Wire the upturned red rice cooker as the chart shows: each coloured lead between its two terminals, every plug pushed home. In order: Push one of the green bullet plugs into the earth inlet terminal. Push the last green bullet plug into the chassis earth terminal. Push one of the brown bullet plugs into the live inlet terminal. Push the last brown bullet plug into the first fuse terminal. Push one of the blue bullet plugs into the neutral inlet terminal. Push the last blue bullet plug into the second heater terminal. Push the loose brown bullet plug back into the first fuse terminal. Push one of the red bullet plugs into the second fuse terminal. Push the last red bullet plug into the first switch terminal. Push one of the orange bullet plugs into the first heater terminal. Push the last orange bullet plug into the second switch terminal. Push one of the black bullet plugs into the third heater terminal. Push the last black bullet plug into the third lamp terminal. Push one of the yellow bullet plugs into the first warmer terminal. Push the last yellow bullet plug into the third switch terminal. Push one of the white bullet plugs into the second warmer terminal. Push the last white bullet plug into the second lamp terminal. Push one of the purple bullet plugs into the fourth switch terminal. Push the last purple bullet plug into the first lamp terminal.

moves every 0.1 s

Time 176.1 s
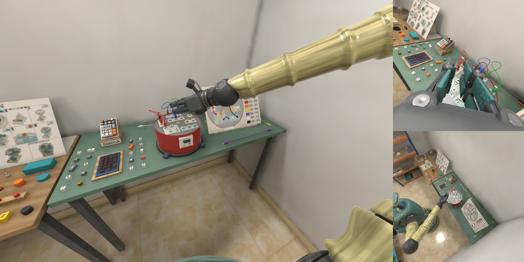C534 R475555380421541546550499587017e618481303 E482534

Re506507505
Re506508505
Re506508505
Re507508506
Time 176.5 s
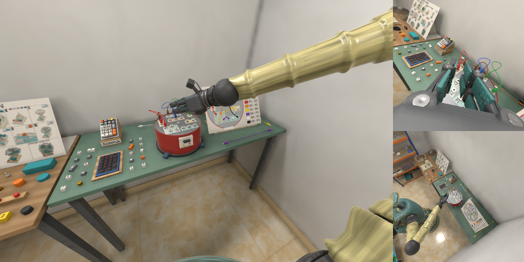C534 R475555380421541546550499587017e620484305 E482534

Re508509506
Re508511507
Re508512507
Re509513508
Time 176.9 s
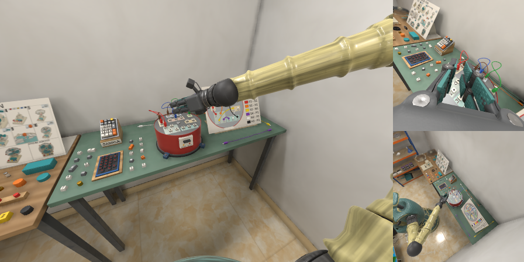C534 R475555380421541546550499587017e623488308 E482534

Re511516510
Re512519512
Re514523514
Re513523514
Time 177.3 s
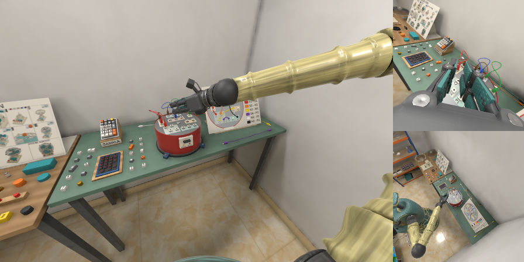C534 R475555380421541546550499587017e628496313 E482534

hold
hold
Re501502501
hold
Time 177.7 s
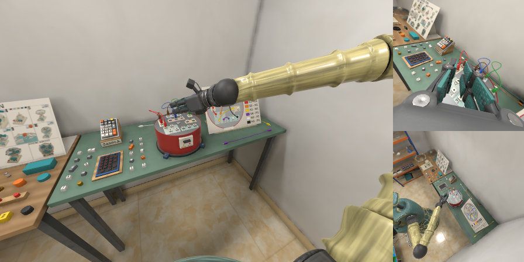C534 R475555380421541546550499587017e630500315 E482534

hold
R493499514499501500500
R485498529499504500500
R479500541500513499500e472500531
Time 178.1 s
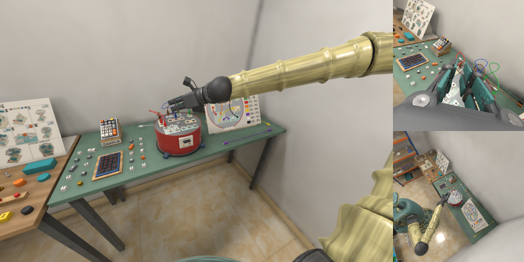C534 R471555388423542549554500584017e626498318 E482534

R479499546500523499500e463502538
R477498549501529500500e450495538
R475498550501531501500e437487535
R474498551501531501500e427482529
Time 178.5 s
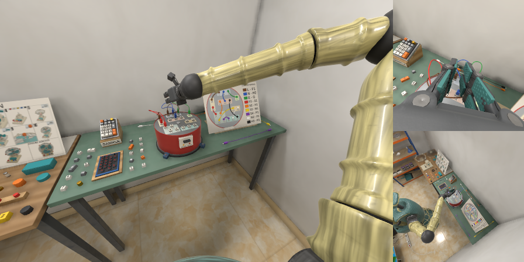C534 R461554409449542575583500556017e605495333 E482534

R476498551501531500500e420481524
R476499551501531500500
R475500550501530500500
R477500548497529499500e417498516
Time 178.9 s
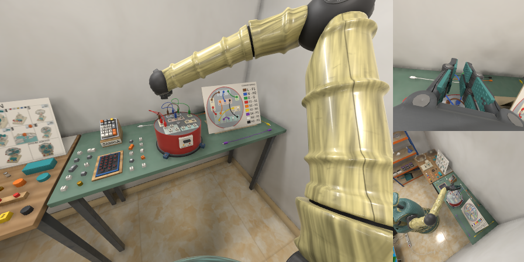C534 R450554431486543589599500515017e569488342 E482534

R479501545491527499500e425508516
R482505543485525500500e435518519
R483510540482523502500
R486517537481522504500
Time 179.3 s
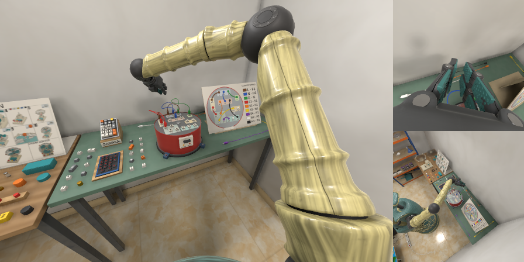C534 R442558450516563576598500479017e540496350 E482534

R488522534481521506500
R490528529482521507500
R492533525483522509500
R495538518484522510500
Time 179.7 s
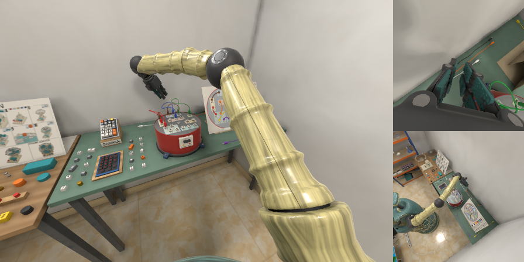C534 R438571462528584547586500448017e519516359 E482534

R499540513484521512500
R502542508488520515500
R504543504492521518500
R505543500491521517500
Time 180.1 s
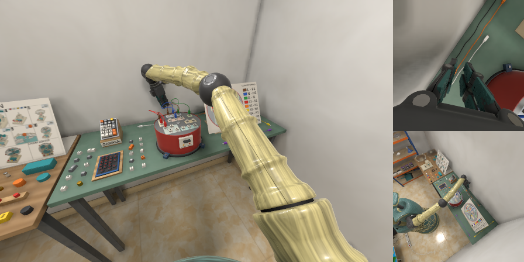C534 R439589464518596522565506424017e513534366 E482534

R504543499487520516500
R502541500487518514500
R503536500488516512500
R503528499492510508500
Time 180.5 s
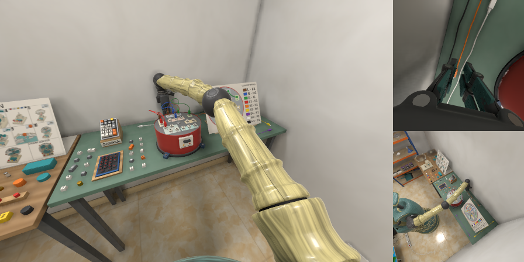C534 R440606464502600501543500409017e516548371 E482534

R501523499497504504500
R499514498
R500505499
hold
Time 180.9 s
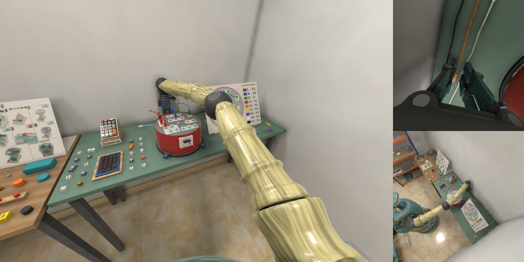C534 R440611464500600500541500409017e519551373 E482534

hold
R500499499500506500504
R500500499500513500500
R501500498500518500500
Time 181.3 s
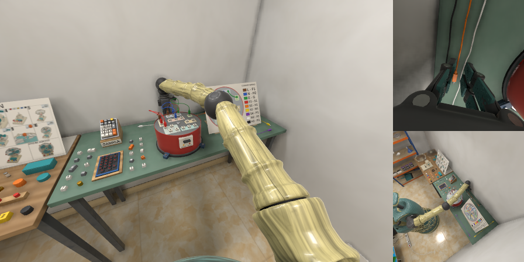C534 R440611464500600500529500404021e519551373 E482534

R501501497500521500500
R501500497501521500500
R500500497501519500500
R499501498500514500500
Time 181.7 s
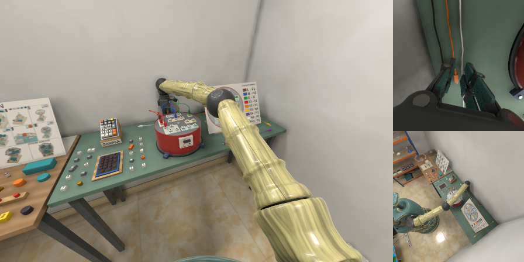C534 R441612463500600501500501400021e521549373 E482534

R500501499500509500500
R500500499500505500500
hold
hold
hold
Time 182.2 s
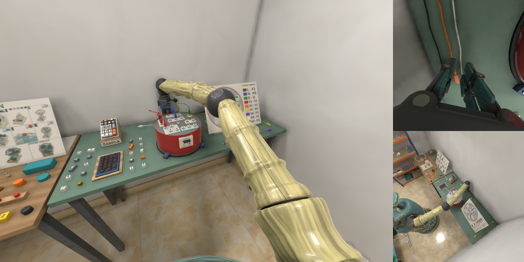C534 R441612462500600500494500400021e521549373 E482534

R500500500
R500502500
R500504500
R500506500
R500506499500499500500
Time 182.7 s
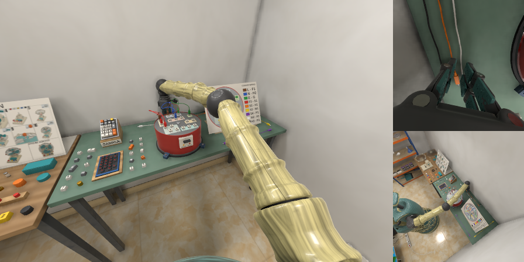C534 R441613463500600500494500400021e521550373 E482534

R500505499
R500504499
R500504499
R500503500
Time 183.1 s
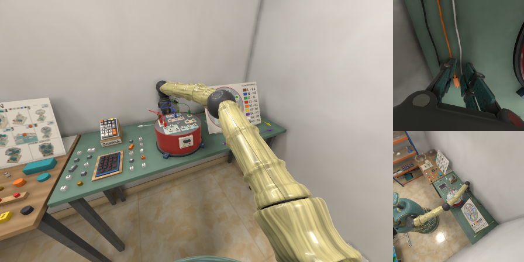C534 R441615462500600500495500400021e522550373 E482534

R500502500
hold
R499501500
R500500500500500500488
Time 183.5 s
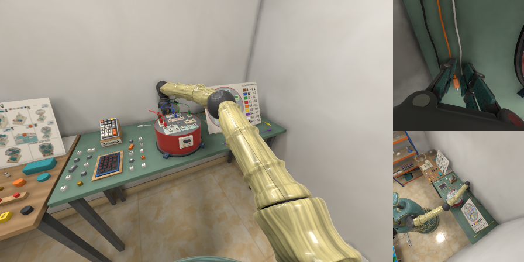C534 R441616462500600500495500400021e522551373 E482534

hold
hold
hold
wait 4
R500500500500500500497
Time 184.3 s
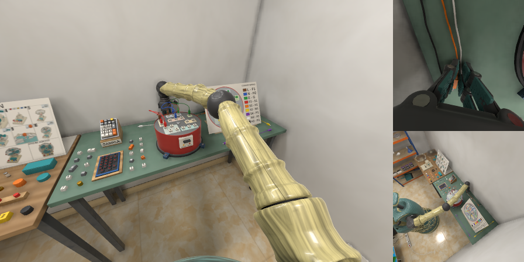C534 R441616462500600500495500400010e522551373 E482534

hold
hold
hold
hold
R499484500
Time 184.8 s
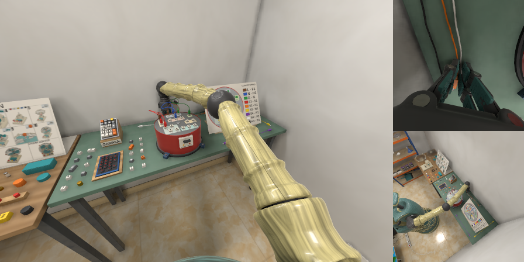C534 R441616462500600500495500400010e522551373 E482534

R499466500500497499500
R499449500504490498500
R499442502508484497500
R500438502510482497500
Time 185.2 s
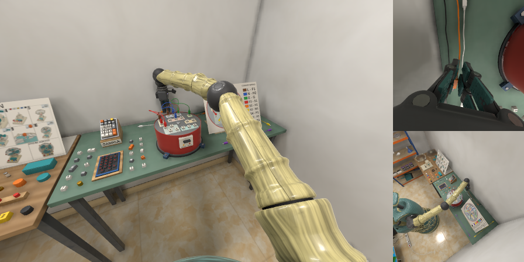C534 R441594463502600508512508401010e521541371 E482534

R499438502512481496500
R498438502512481495500
R498438501511482494500
R498438501511483494500
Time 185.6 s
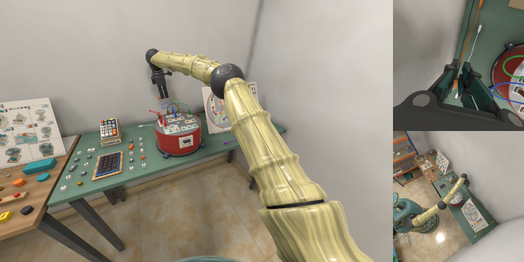C534 R440567464505596526539522411010e523527366 E482534

R499437501512483494500
R499436501513483493500
R498438501513484493500
R497438500512485493500e498470482
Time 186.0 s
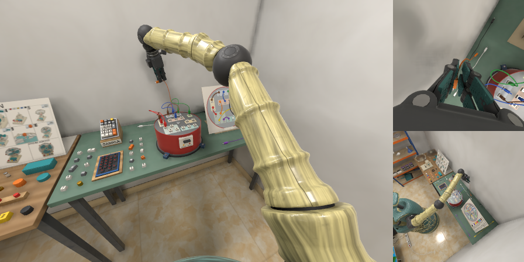C534 R439540464505589545562533429010e524514359 E482534

R498438500513486493500
R498437500514486492500
R498439499513486492500
R497438498513486493500
